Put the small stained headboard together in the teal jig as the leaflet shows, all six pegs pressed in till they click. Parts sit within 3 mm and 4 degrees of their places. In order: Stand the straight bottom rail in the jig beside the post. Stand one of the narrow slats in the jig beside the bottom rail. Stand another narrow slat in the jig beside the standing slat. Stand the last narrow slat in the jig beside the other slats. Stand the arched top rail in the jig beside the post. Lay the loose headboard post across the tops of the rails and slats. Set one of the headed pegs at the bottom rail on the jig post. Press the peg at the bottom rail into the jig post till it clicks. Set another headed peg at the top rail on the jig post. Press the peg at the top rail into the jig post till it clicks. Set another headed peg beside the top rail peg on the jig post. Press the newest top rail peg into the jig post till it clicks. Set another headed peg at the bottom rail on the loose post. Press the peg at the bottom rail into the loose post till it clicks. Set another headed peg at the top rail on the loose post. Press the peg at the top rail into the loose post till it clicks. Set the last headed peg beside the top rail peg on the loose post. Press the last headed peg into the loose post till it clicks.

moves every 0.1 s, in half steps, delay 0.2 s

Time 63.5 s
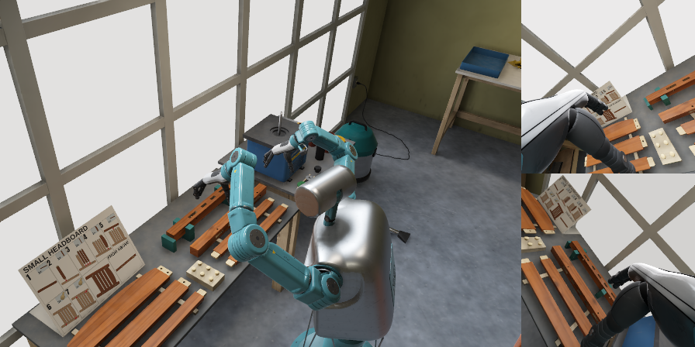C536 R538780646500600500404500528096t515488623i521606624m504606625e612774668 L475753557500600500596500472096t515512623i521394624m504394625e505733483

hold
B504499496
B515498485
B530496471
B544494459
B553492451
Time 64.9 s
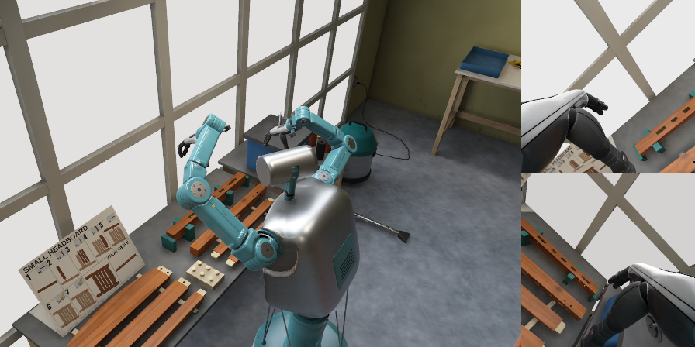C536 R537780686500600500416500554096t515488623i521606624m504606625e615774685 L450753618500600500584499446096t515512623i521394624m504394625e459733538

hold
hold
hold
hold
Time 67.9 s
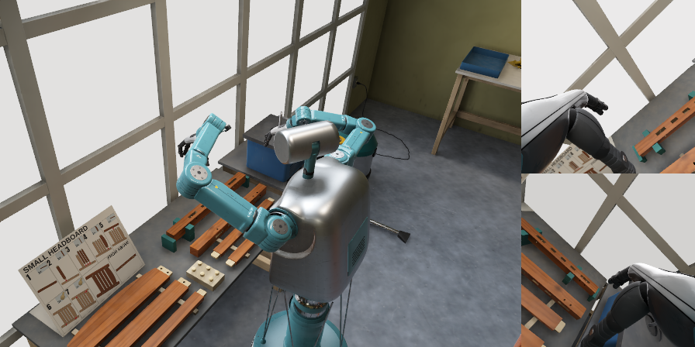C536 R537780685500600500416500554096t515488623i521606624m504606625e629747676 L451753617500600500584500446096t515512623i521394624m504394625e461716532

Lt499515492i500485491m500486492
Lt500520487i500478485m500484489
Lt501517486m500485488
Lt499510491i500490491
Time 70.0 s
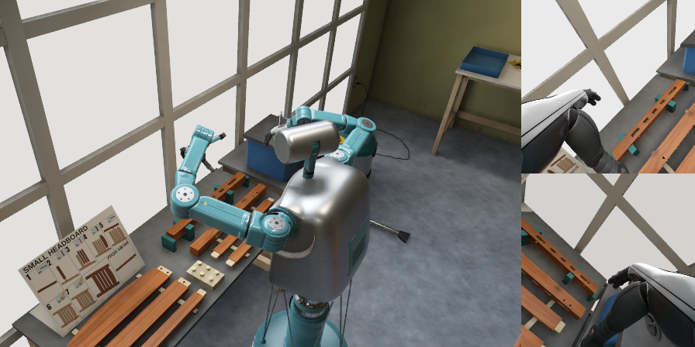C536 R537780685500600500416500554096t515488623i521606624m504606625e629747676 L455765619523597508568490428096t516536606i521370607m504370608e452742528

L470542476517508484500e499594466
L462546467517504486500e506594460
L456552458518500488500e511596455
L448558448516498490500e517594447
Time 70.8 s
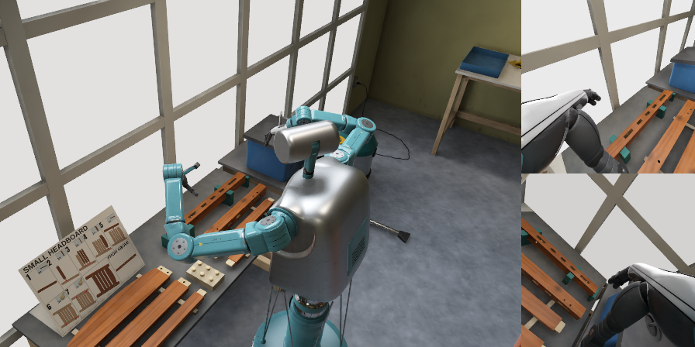C536 R537780685500600500416500554096t515488623i521606624m504606625e629747676 L439785604540587529563497423096t516536606i521370607m504370608e456781509

L442578394501484506500e548560428
L446578385498484509500e552552427
L451576378492484510500e554542429
L458572372488484511500e553532431
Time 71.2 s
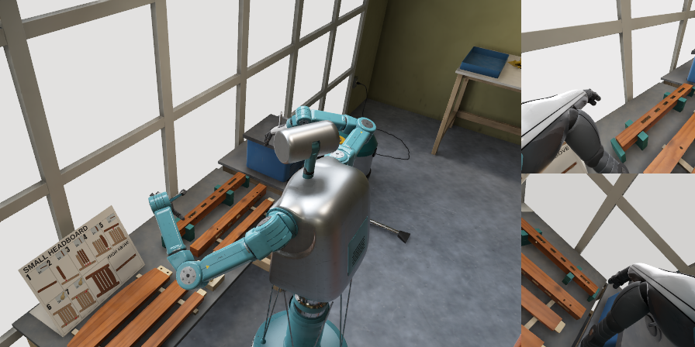C536 R537780685500600500416500554096t515488623i521606624m504606625e629747676 L427801583534587536571501430096t515536606i521370607m504370608e466794494

L466564370486484513500e553524431
L472558369483486514500e551516434
L478550372481488514500e548508438
L482540377480490512500e545500443
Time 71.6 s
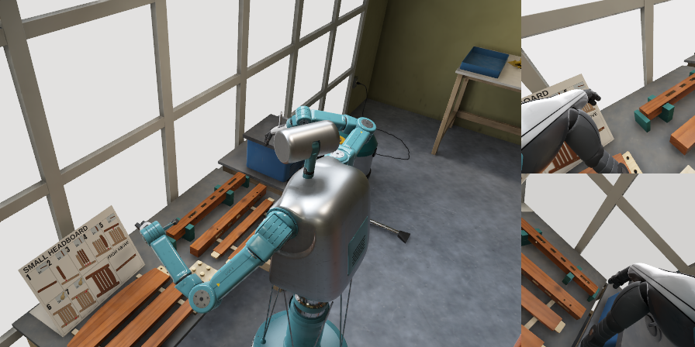C536 R537780685500600500416500554096t515488623i521606624m504606625e629747676 L418816556522592533579503438096t515536606i521370607m504370608e478799479

L487530384478492513500e542494448
L491524391478494513500e537492453
L495518401478496511500e534490458
L495512413480496511500
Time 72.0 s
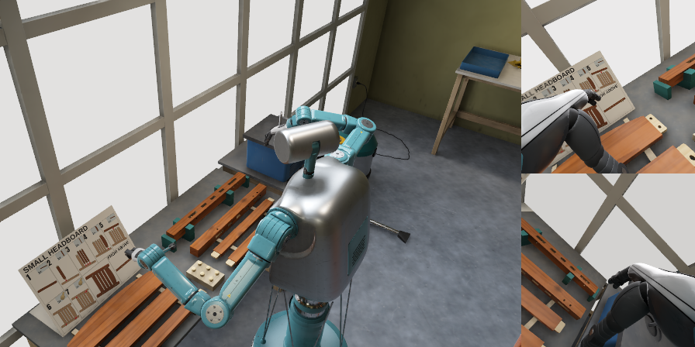C536 R537780685500600500416500554096t515488623i521606624m504606625e629747676 L414824530511597520583503444096t515536606i521370607m504370608e487799468

L498506423482496510500
L498502435483498508500
L499500449487498505500
L500500461489500504500
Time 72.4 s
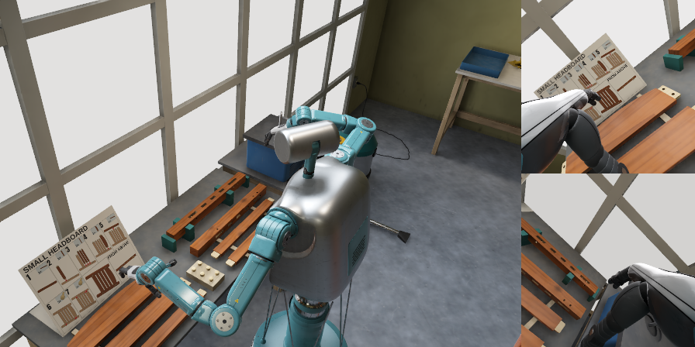C536 R537780685500600500416500554096t515488623i521606624m504606625e629747676 L413826512503600507584502446096t515536606i521370607m504370608e493796461

L500500473493500504500
L501500485496500501500
hold
L500500500
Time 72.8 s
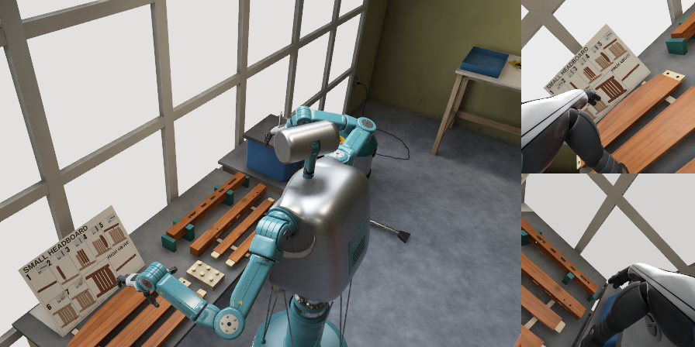C536 R537780685500600500416500554096t515488623i521606624m504606625e629747676 L413826504500600501584501446096t515536606i521370607m504370608e495795458

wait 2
L500500500
hold
R496504499502498498500
R491510498503496495500
R485518497507494494500
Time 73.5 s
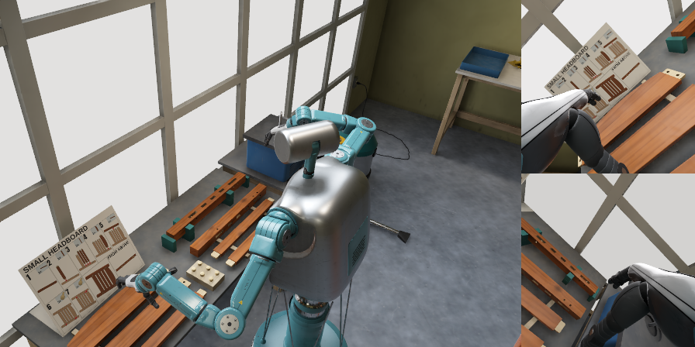C536 R537780685500600501416500554096t515488623i521606624m504606625e629747677 L413826504500600500584500446096t515536606i521370607m504370608e494795458

R481524496510492492500
R476532491510490490500
R471540488512486489500
R464546483512484489500e453518520
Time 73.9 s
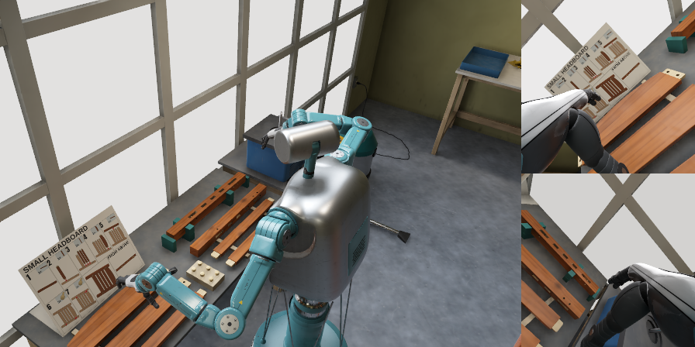C536 R533785684506600507413502549096t515488623i521606624m504606625e623748680 L413826504500600500584500446096t515536606i521370607m504370608e494795458

R460552476512482491500e445532520
R456558467513482493500e441542519
R454562459511480496500e437550514
R453566451510480498500e441562509
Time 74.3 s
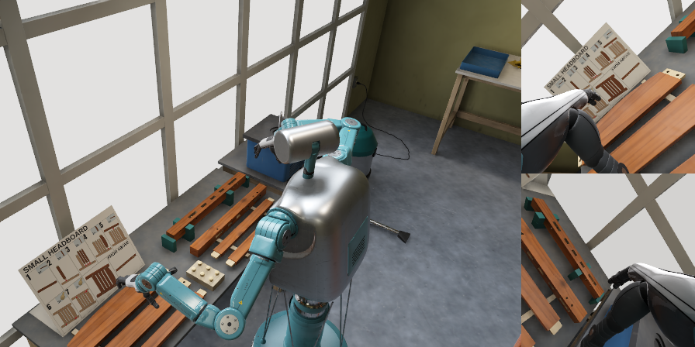C536 R525796679511598517408504538096t515488623i521606624m504606625e612753684 L413826504500600500584500446096t515536606i521370607m504370608e494795458

R454570440506482501500e443574500
R458570431503484503500e447586491
R463570426499486506500e455594479
R469568423495490507500e464600467
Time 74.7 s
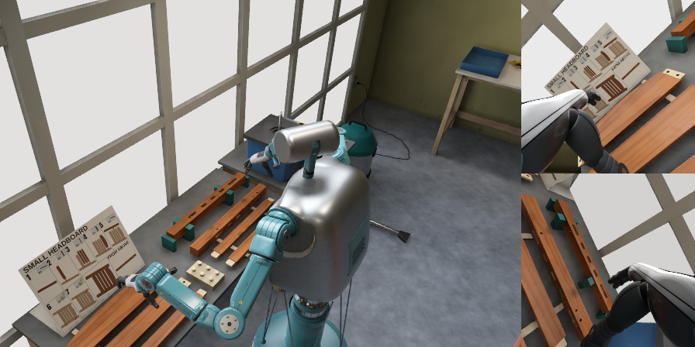C536 R516810668509597523403503525096t515488623i521606624m504606625e600769684 L413826504500600500584500446096t515536606i521370607m504370608e494795458

R477562423494496510500e476602454
R483556424490502510500e486602444
R493552428488506511500e498600433
R498548435488512509500e507594427
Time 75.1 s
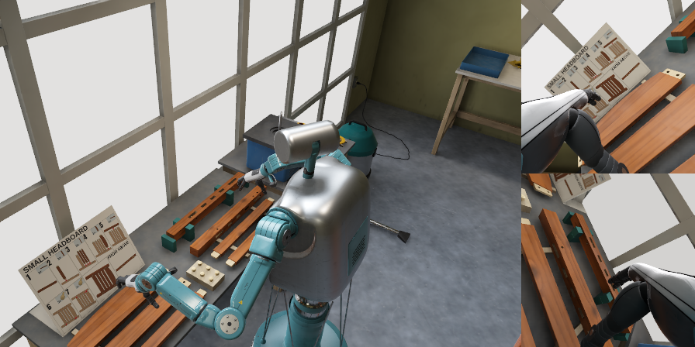C536 R510823651502598518402498522096t515488623i521606624m504606625e594790675 L413826504500600500584500446096t515536606i521370607m504370608e494795458

R506542441490516508500e514584421
R512538450489518506500e519572420
R520536459488520503500e525562419
R521532467490522500500e528552420
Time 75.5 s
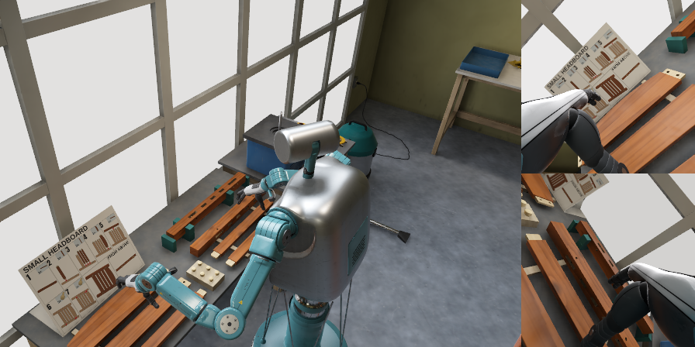C536 R511832639498600510406495532096t515488623i521606624m504606625e597808659 L413826504500600500584500446096t515536606i521370607m504370608e494795458

R523528473492522500500e527540427
R524524478492520500500e527530435
R523520483494516499500e523524444
R520516488495514497500e517516453
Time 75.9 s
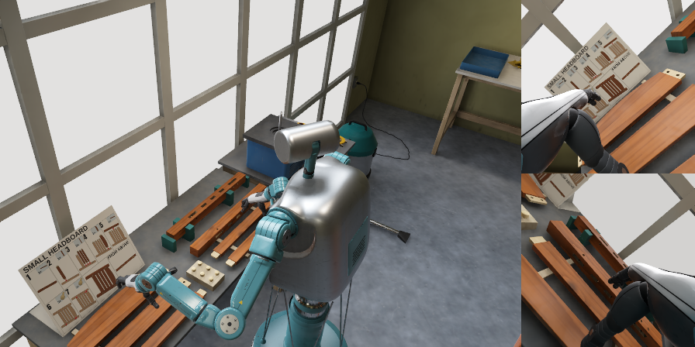C536 R516838632498600503412497547096t515488623i521606624m504606625e602817644 L413826504500600500584500446096t515536606i521370607m504370608e494795458

R515512493497512497500e511510465
R509508496e507506478
hold
R500500500500500500500
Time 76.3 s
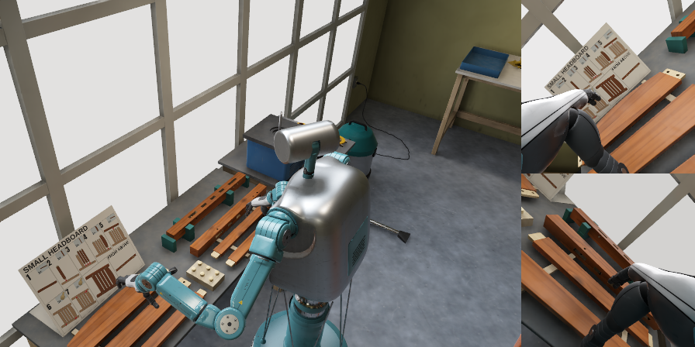C536 R519841630500600500416500554096t515488623i521606624m504606625e605819636 L413826504500600500584500446096t515536606i521370607m504370608e494795458

hold
hold
R505512497t500504501i500497501m500496500 L500522500498500500500t500497504i500504504m500504504
R509522494t500509501i500491501m500491500 L500548500t500491508i500509508m500509508
R510524492t500510501i500489501m500488500 L500572500t500488509i500512510m500512510
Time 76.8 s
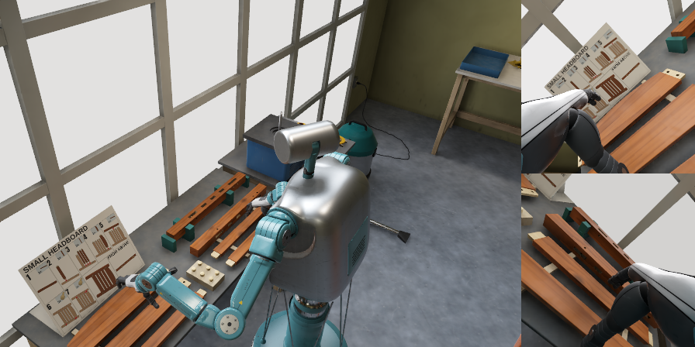C536 R519841630500600500416500554096t515488623i521606624m504606625e606819636 L413826504500600500584500446096t515536606i521370607m504370608e495795459

R507520494t500513500i500488500m500488500 L500582498t500489507i500513509m500512509
R505514497t500512500i500489500m500488500 L500572500t500493505i500514509m500513508
Rt500511500i500489500m500489500 L500550500t500496503i500513508m500513507
Rt500510500i500494500m500496500 L500524500t500497502i500513506m500512505
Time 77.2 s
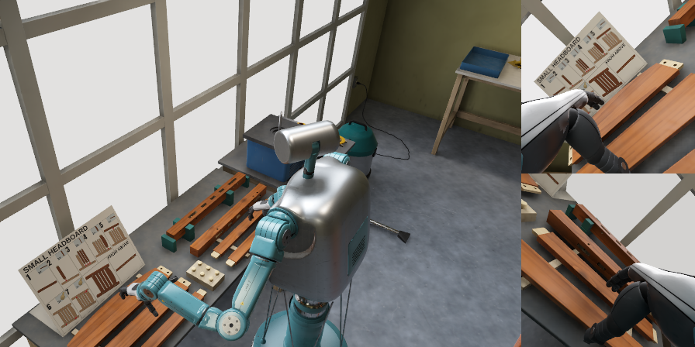C536 R521846629500600500416500554075t515502624i521591626m504592625e609819635 L413841504500600500584499446096t515524616i521384618m504383619e498800462

Rt500502500i500499500m500499500 Lt500496502i500514503m500512502
Rt500504500i500497500m500498500 Lt500494503i500510501m500511500
Rt501516498i500489499m500493499 L500500500t500492504i500504500m500505500
Rt500502500i500499500m500499500 Lt500490504i500501499m500504500
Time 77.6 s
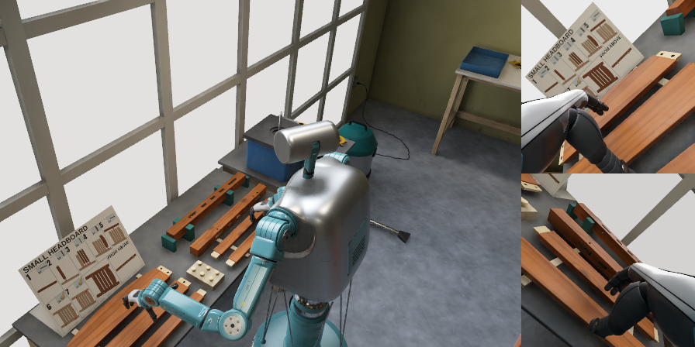C536 R521846629500600500416500554059t515511624i521584626m504586625e609819635 L413846503500600500584500446096t515518620i521402626m504399625e498801462

Rt500495500m500500501 Lt500489503
Rm500502500 Lt500490502i500501500
Lt500493500
L500510500t500493501i500505501m500503500
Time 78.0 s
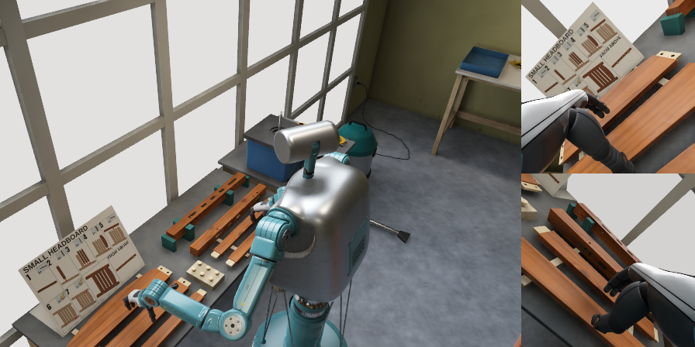C536 R521846629500600500416500554053t515514624i521582626m504583626e609819635 L413846503500600500584500446087t515507624i521405625m504405625e498801462

L500528502t499500500i500501500m500501500
L500544502t500501500i500499500m500499500
L498554502
L500554500
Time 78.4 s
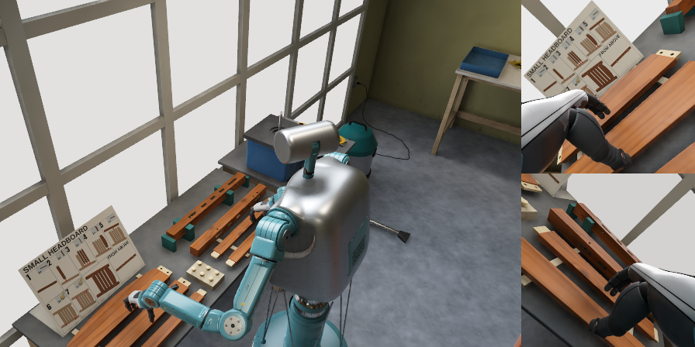C536 R521846629500600500416500554057t515511624i521583626m504583625e609819635 L413850504500600500584500446079t515501625i521407626m504406625e499803464

L500546500
L500528500
L500512500
hold
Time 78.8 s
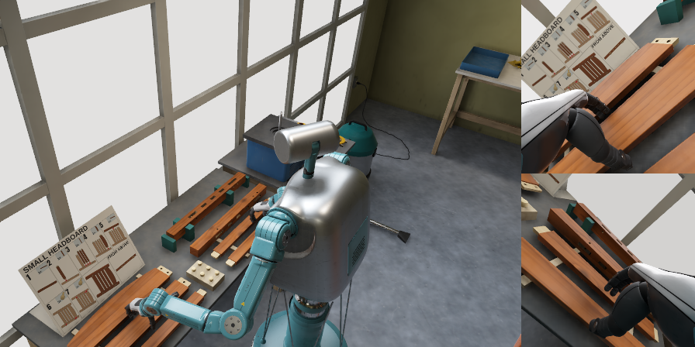C536 R521846629500600500416500554057t515511624i521583626m504583625e609819635 L413860504500600500584500446082t515502625i521405626m504405625e499805466

hold
Lt500498500i500502500m500503500
Lt500496500i500504500m500505500
Lm500505500
Lt500496500i500504500m500505501
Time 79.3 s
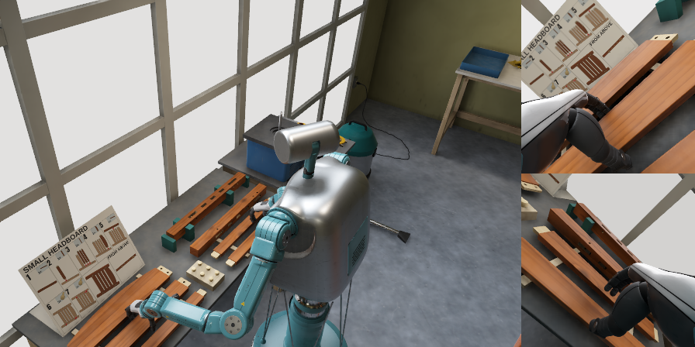C536 R521846629500600500416500554057t515511624i521583626m504583625e609819635 L413861504500600500584500446078t515500625i521407626m504407625e499805466

Lt500496500i500504500m500505500
Li500504500m500505500
Lt500496500i500504500m500500499
Lt499500500i500504500m500499500
Lt500495500m500503500
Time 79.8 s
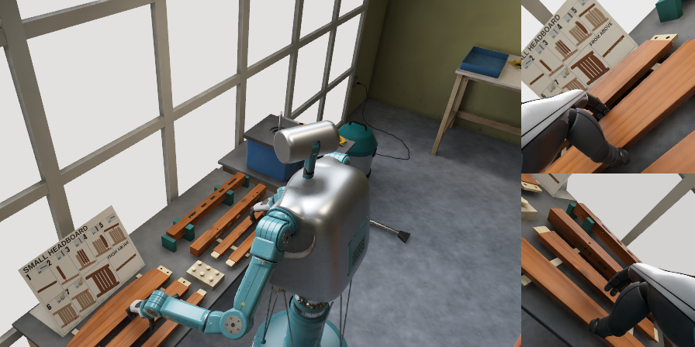C536 R521846629500600500416500554057t515511624i521583626m504583625e609819635 L413861504500600500584500446067t515495625i521413626m504412625e499805466

Lt501479499i500513500m500508500
Lt502465495i499522498m500513498
Lt502462493i499524497m500514498
Lt502461492i499526496m500515497
L500492500
L500484500
L498474500
L500470500
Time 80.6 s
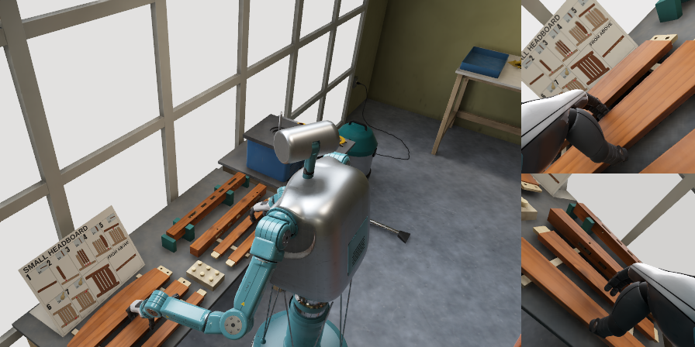C536 R521846629500600500416500554057t515511624i521583626m504583625e609819635 L413860504500600500584500446064t515492625i520414626m504414625e499805466

L500472500
L500480500
hold
L500496500
